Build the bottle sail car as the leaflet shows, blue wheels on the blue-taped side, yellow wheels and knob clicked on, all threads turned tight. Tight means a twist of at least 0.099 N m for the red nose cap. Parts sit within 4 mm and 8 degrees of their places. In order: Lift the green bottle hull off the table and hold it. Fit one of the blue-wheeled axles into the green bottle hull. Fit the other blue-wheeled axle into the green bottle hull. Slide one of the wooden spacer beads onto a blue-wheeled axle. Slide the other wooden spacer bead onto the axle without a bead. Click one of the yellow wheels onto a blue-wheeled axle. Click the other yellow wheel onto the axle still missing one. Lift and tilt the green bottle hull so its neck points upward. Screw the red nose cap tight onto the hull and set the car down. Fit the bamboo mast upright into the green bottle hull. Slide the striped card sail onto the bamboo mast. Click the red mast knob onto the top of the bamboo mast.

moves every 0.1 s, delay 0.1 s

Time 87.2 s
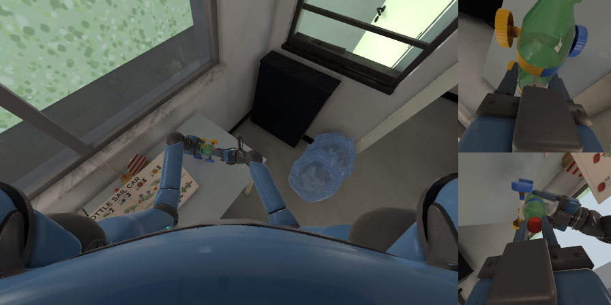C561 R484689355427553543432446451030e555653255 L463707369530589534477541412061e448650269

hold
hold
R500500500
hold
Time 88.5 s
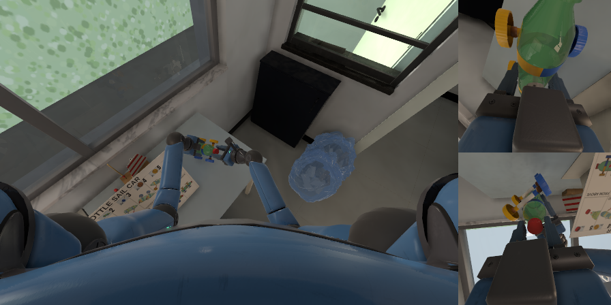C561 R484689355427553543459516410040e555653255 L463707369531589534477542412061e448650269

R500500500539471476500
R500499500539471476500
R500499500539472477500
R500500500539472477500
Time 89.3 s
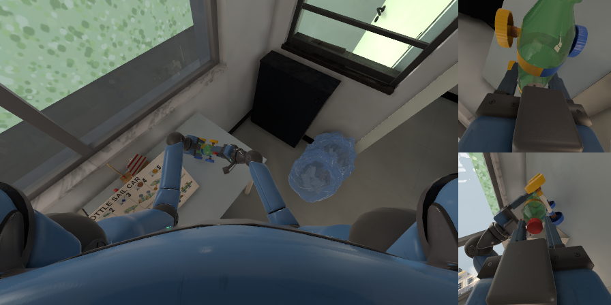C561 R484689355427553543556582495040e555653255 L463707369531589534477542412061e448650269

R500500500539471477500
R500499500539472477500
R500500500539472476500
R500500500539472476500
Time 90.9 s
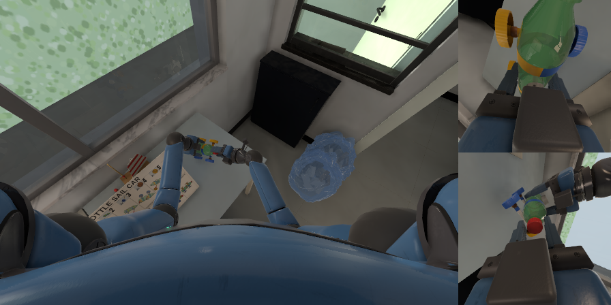C561 R484689355427553543443418503040e555653255 L463707369531589534477542412061e448650269

hold
hold
R500499500500500500496
hold
hold
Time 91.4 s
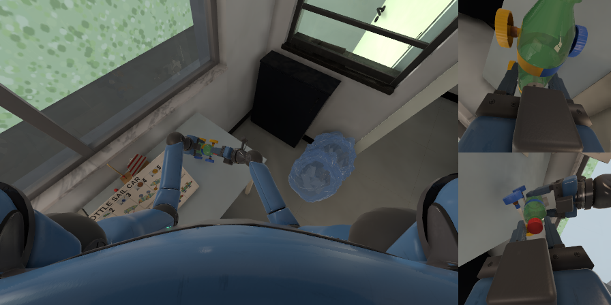C561 R484689355427553543439421494040e555653255 L463707369531589534477542412061e448650269

hold
R500500500500500500496
hold
R500500500500500500496
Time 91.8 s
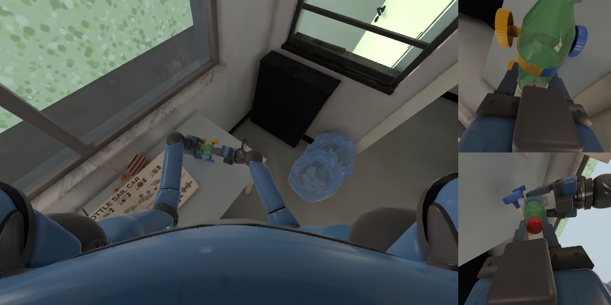C561 R484689355427553543439421494032e555653255 L463707369531589534477542412061e448650269

hold
R500500500500500500496
hold
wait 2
R500500499491507505500
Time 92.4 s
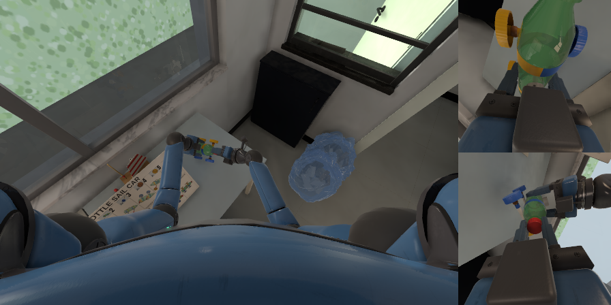C561 R484689355427553543439421494030e555653255 L463707369531589534477542412061e448650269

R500500499480515512500
R500500500471521517500
R500500500465525521500
R500500500462527522500
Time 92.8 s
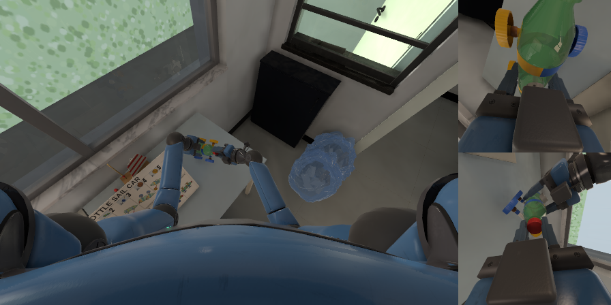C561 R484689355427553543460415535030e555653255 L463707369531589534477542412061e448650269

R500500500462528522500
R500500500462528522500
R500500500461528523500
R500500500461528523500
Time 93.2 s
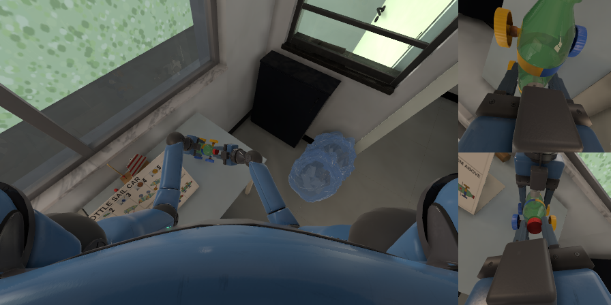C561 R484689355427552543511446583030e555653255 L463707369531589534477541412061e448650269

R500500500461527523500
R500500500461527523500
R500500500461527523500
R500500499461527523500
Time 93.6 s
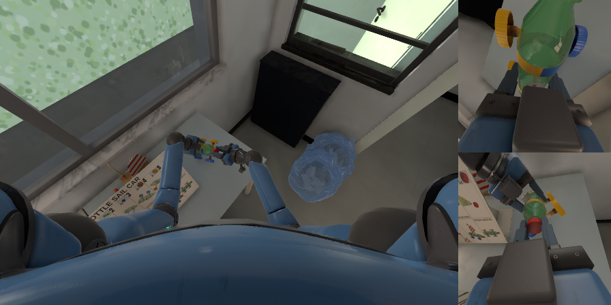C561 R484689355427552544556510582030e555653255 L463707369531589534477541412061e448650269

R500500499461527523500
R500500499462527523500
R500500500462527523500
R500500500461527523500
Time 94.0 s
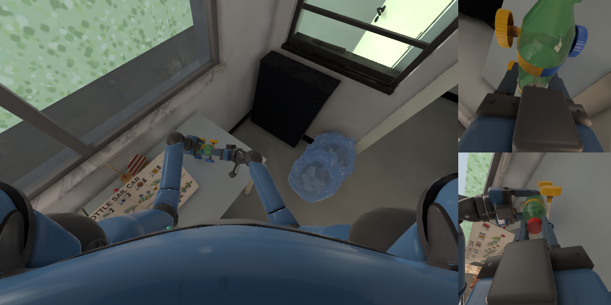C561 R484689355427553544567567532030e555653255 L463707369530589534477541412061e448650269

R500500500461528523500
R500500500462528523500
R500500500462528523500
R500500499462527523500
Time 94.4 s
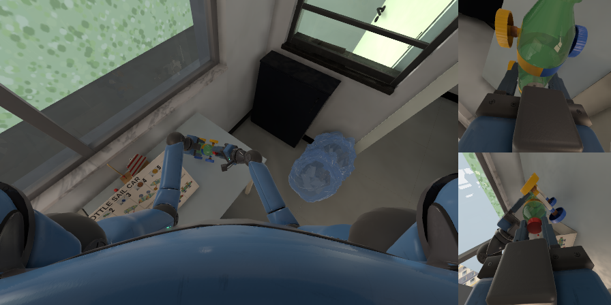C561 R484689355427553543538584461030e555653255 L463707369531589534477541412061e448650269

R500500499462528523500
R500500500462528523500
R500500500461527523500
R500500500461527523500
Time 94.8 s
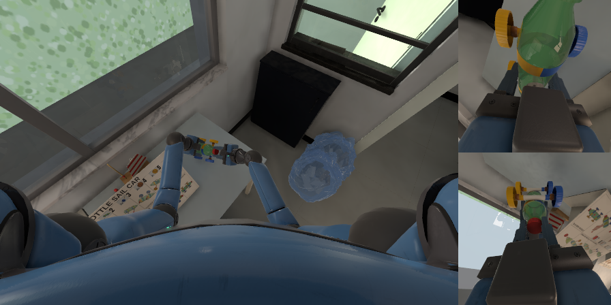C561 R484689355427553543486550415030e555653255 L463707369531589534477541412061e448650269

R500500499461528523500
R500500499461528523500
R500500499462527523500
R499499500468523520500
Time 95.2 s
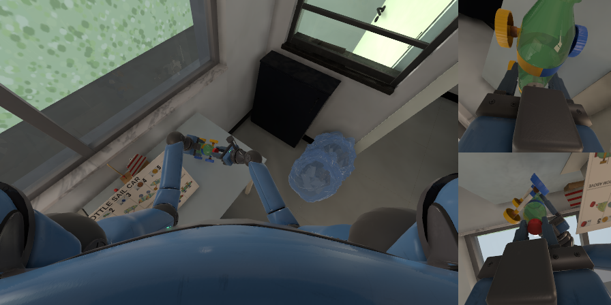C561 R484689355427553543443487419030e555653255 L463707369531589533477541412062e448650270

R500500500475518515500
R500500500485510508500 L500499500502500499500
hold
R500499500499501501500
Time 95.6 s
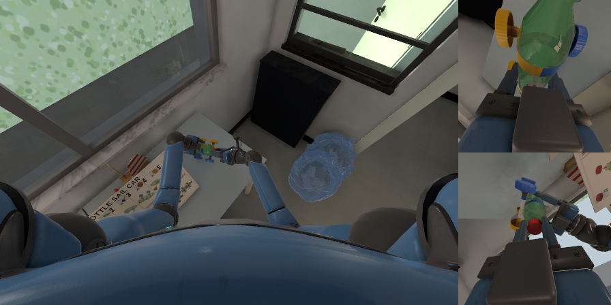C561 R484690355427553543433455441030e555653255 L463707369531589534477541412061e448650270

hold
hold
R500499501499500501514
hold
hold
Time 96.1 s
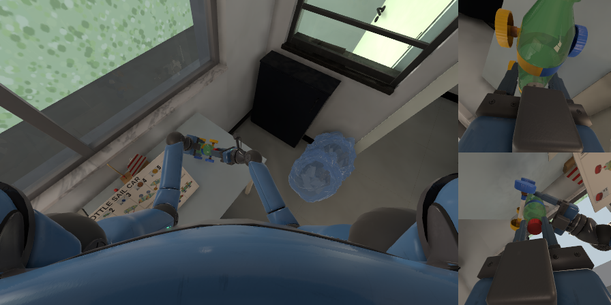C561 R484689355427553543433454442030e555653255 L463707369531589534477541412061e448650269

hold
hold
R500500499
L500500500500500500500
hold
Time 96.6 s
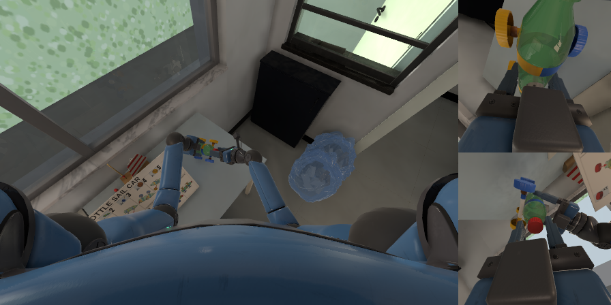C561 R484689355427553543433454442044e555653255 L463707369531589534477542412061e448650269

hold
L489500502497498506500
L478500504495496511500
L471500506494496514500
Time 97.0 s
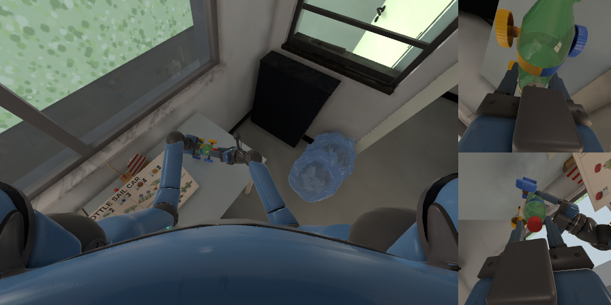C561 R484689355427553543433454442044e555653255 L460707370525591532476538411061e448650270

R501499499 L466501506493495515500
R507495496 L462500507493495515500
R513491493 L461500507493495515500
R513490492 L460502507493495516500
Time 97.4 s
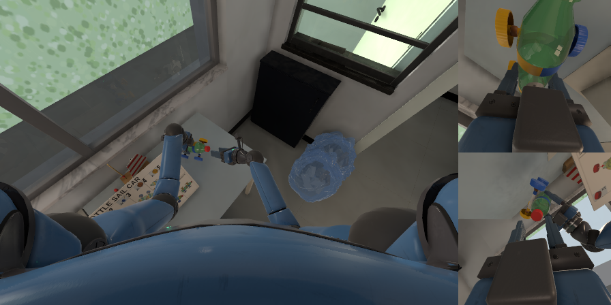C561 R486688354427553543433454442044e555653254 L444708372502597523476523406061e448648277

R510491493 L460504507493495516500
R506495496 L461509507493494516500
L464515506494495515500
R500500500 L469519505494496513500
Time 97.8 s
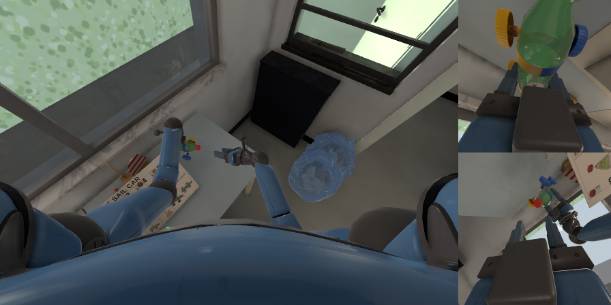C561 R489685352427553543433454442044e556653251 L427711375478597512480507402061e446643288

L475521504495496512500
L483517503497497509500
L490513501498498506500
L495507500499499503500
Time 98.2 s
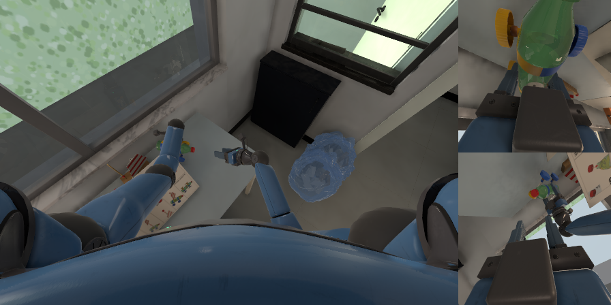C561 R490685352427553543433454442044e557653250 L417719376463593504485498401061e445636299

hold
hold
hold
L501504500
L501508500
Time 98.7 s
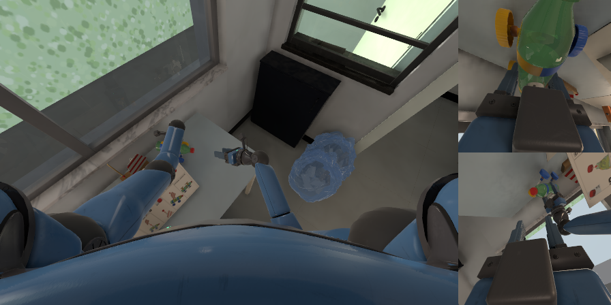C561 R490685352427553543433454442044e557653250 L416721377461592503486497401061e445634302

L501507500
L500505500500500500523
L500503500
hold
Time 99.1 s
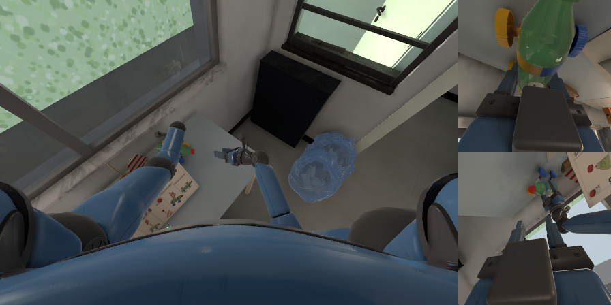C561 R490685352427553543433454442044e557653250 L416724377461592503486497401061e445631305

hold
hold
hold
hold
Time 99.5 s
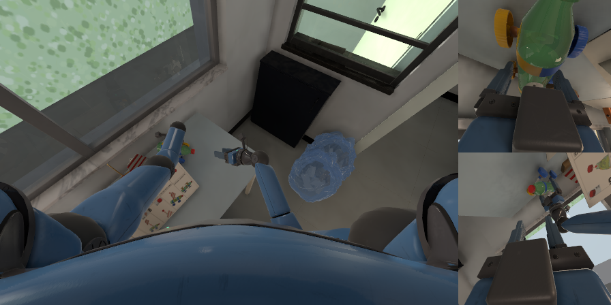C561 R490685352427553543433454442044e557653250 L416724377461592503485497401084e445631306

hold
L504490500
L508480499
L511473498
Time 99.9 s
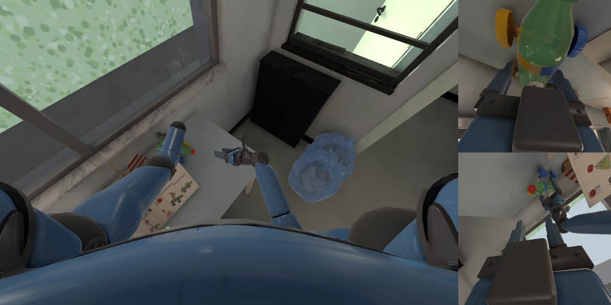C561 R490685352427553543433454442044e557653250 L417722377461592503485497401084e445632304

L511468497500499500497
L503464494501497497500
L493461491501495495500
L485458489501494493500
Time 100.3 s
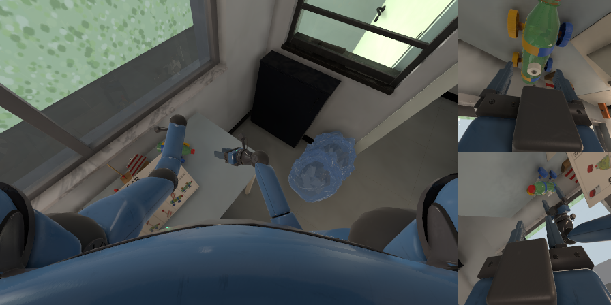C561 R489685352426553543433454442044e556653250 L421709376463593503487498401084e446639295

L482455488502493492500
L480455486502492492497
L478457485501492491500
L473464482502491490497
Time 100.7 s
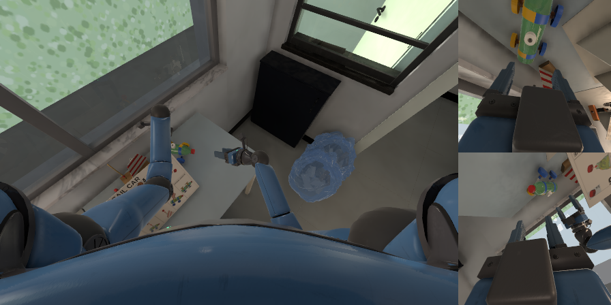C561 R490685352426553543433454442044e557653250 L414690370473596503497502400078e442642290

L468471479502490489500
L463483475502489488497
L460491474503489488500
L459497473503489488497
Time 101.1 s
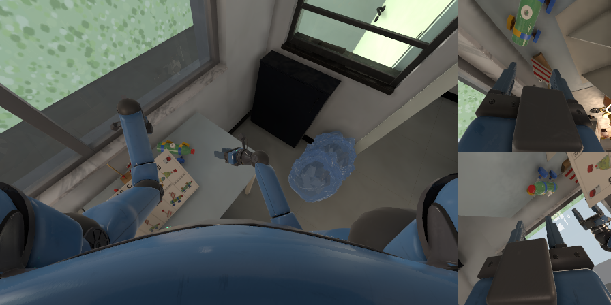C561 R489685352426553543433454442044e556653250 L400677361489599504512505401072e434642287

L459499473503489488500
L459500474504490488497
L459500474504490489500
L461504474503489489497
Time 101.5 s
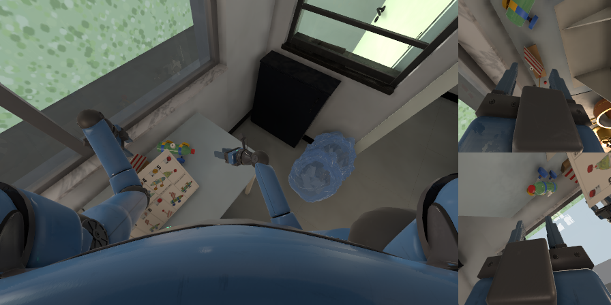C561 R490685352426553543433454442044e557653250 L383677349507599509529507405066e423642282

L463508475503489487500
L465514477502489487497
L467517480502489487500
L473519483502490489497
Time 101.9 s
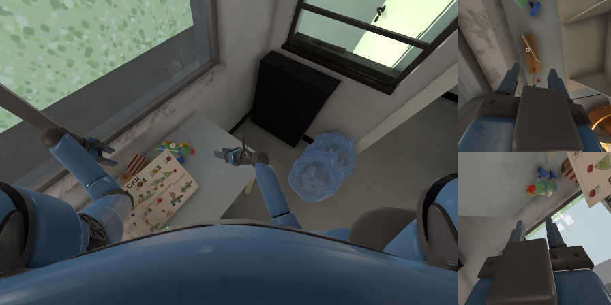C561 R490685352426553543433454442044e557653250 L366680338523596516546504411060e412639278

L478518485502491491500
L484515489502493493497
L489510493502496495500
L495505497501498498497
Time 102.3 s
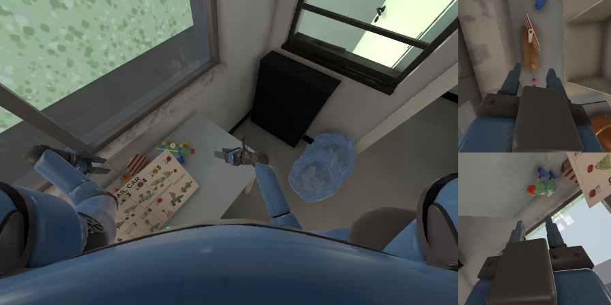C561 R490685352427553543433454442044e557653250 L356688332535591524558499418054e403635275

L498501499
L500500500500500501497
hold
L500499500500500500497
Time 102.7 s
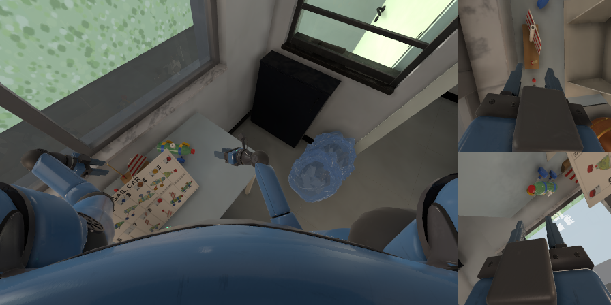C561 R490685352427553543433454442044e557653250 L355689331536590525559499419048e402634275

L500501500500500500484
L503508502
L507516505
L508520506
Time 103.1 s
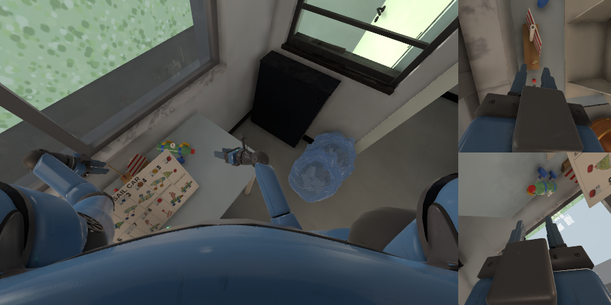C561 R490685352427553543433454442044e557653250 L355691331536590525559499419032e402635275

L508519506
L508516505
L506513503
L503508501
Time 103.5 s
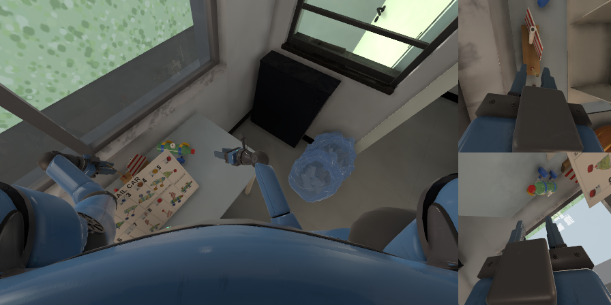C561 R490685352427553543433454442044e557653250 L358699334536590525559499419032e403635276

hold
hold
L500499500500500500468
hold
hold
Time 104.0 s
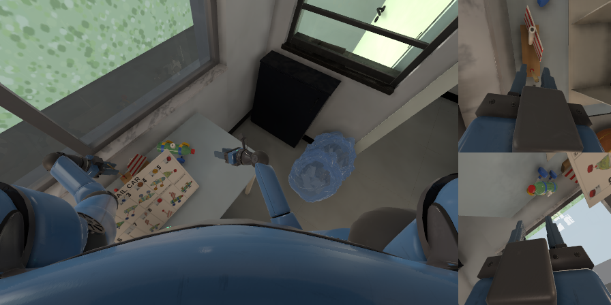C561 R490685352427553543433454442044e557653250 L359701334536590525559499419032e404635276

hold
hold
hold
L500500500
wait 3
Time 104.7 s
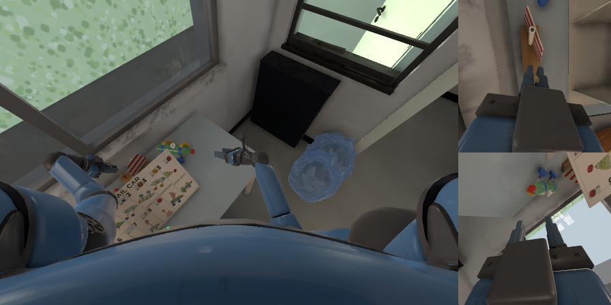C561 R490685352427553543433454442044e557653250 L359701334536590525559499419009e404635276

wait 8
L500500500500500500523
hold
hold
hold
hold
hold
hold
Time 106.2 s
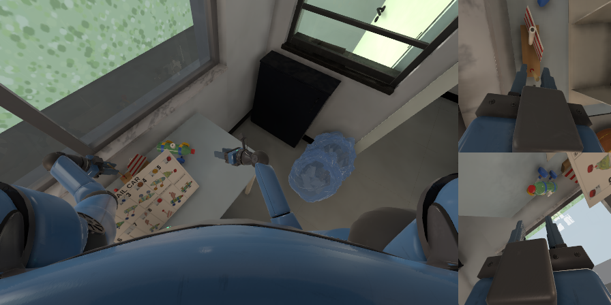C561 R490685352427553543433454442044e557653250 L359701334536590525559499419032e404635276

hold
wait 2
L498495499
L495488497
L493482495
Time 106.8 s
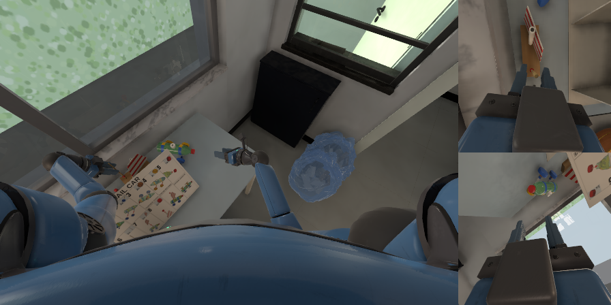C561 R490685352427553543433454442044e557653250 L359700334536590525559499419032e404635276

L492480494
L492481494
L493483495
L496488497
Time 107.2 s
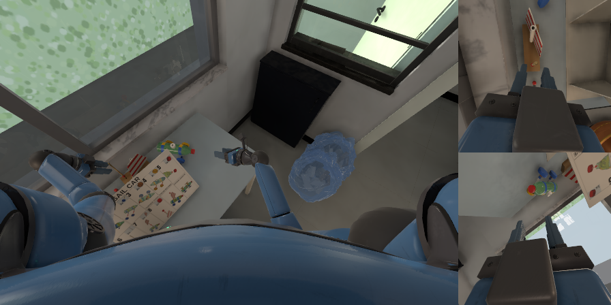C561 R490685352427553543433454442044e557653250 L356692332536590525559499419032e402635275

hold
hold
hold
L500500502499500500500
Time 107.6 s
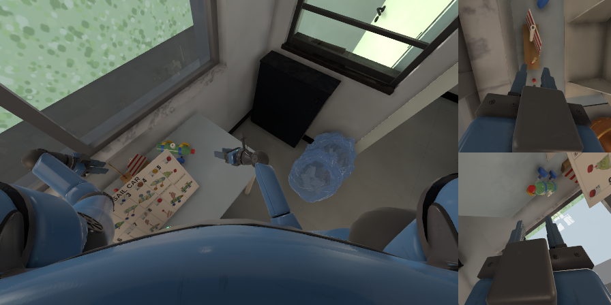C561 R490685352427553543433454442044e557653250 L355690331536590525559499419032e402634275

L501500503498500501500
L501499502498500501500
hold
hold
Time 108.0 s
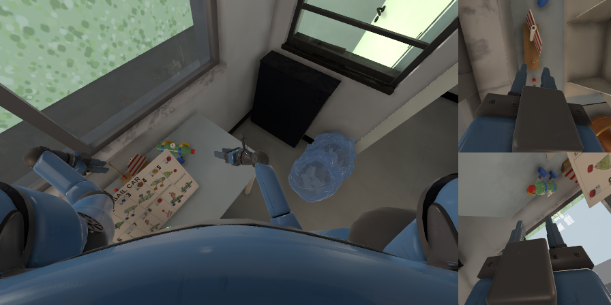C561 R490685352427553543433454442044e557653250 L355689332536591523559497419032e402634276

L501500500
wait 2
L504508502
L508517505500500501500
L509520505
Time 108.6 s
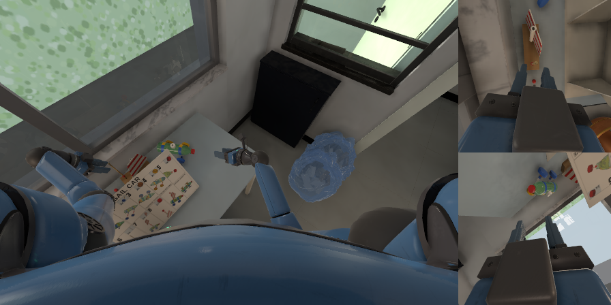C561 R490685352427553543433454442044e557653250 L356692333536591523559497419032e402634276

L508519505
L507517504
L505514503
L503508501
